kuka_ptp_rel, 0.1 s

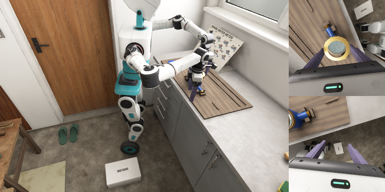R joints 123 69 -112 109 -77 94 42, 410 -351 1058, 0 0 -100, -6 -100 0, 95. L joints 107 -11 -104 54 -67 86 153, 495 -95 1036, 0 0 -100, -100 0 0, 106. Torso joints 400. Base. Camera 175 -1122 1719, -5 74 -67, 100 8 2

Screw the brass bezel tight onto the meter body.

R: PTP_REL {A1 0.01, A2 0.05, A3 0.00, A4 0.00, A5 -0.01, A6 0.01, A7 -0.04}
L: PTP_REL {A1 -0.27, A2 -0.03, A3 -0.17, A4 0.10, A5 -0.15, A6 -0.29, A7 0.08}
L: GRIP(97.4)
